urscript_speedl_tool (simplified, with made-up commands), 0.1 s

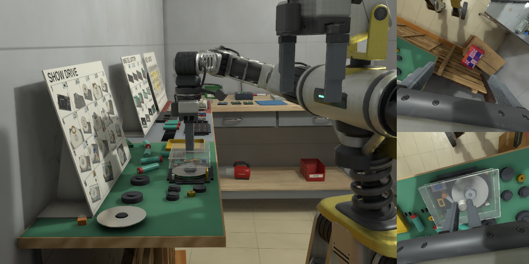R -26 258 1000, 0 100 0, -1 0 -100, 17. L 153 64 557, 0 100 0, 27 0 -96, 110. Base. Camera 1348, 0 22 98, 100 2 0

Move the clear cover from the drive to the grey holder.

right: speedl(in_tool([0.006, 0.125, -0.018, 0.00, 0.00, 0.00]), a=5)
right: rq_move(237)
left: speedl(in_tool([0.000, 0.000, 0.000, 0.00, 0.00, 0.00]), a=5)
left: rq_move(0)
set_base([0.000, 0.000, 0.00])
